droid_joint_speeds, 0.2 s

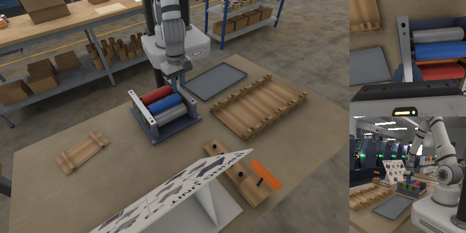R joints 14 22 129 0 29 -25, 443 -96 105, 0 0 -100, 19 -98 0, 24. Torso joints 568. Base. Camera 993 -272 552, -66 17 -73, 35 93 -9

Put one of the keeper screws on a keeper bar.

[-0.01, -0.21, -0.06, 0.00, 0.26, 0.01, 0.79, 0.000, 0.000, 0.000, 0.00]
